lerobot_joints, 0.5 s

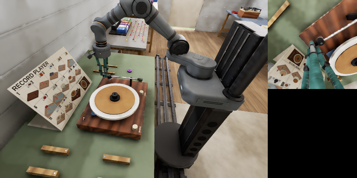R joints 31 -37 44 82 -17 64 73, 625 -38 122, 0 1 -100, -100 -8 0, 23. Torso joints 743. Base. Camera 369 689 651, 5 -75 -66, -99 -12 6
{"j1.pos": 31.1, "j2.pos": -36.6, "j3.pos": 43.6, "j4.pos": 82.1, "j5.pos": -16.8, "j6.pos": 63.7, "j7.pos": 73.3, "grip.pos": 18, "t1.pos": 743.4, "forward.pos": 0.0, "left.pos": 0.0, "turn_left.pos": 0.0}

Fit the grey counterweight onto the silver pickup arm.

{"j1.pos": 31.1, "j2.pos": -36.6, "j3.pos": 43.7, "j4.pos": 82.1, "j5.pos": -16.8, "j6.pos": 63.5, "j7.pos": 73.4, "grip.pos": 28, "t1.pos": 743.3, "forward.pos": 0.0, "left.pos": -0.2, "turn_left.pos": 0.0}
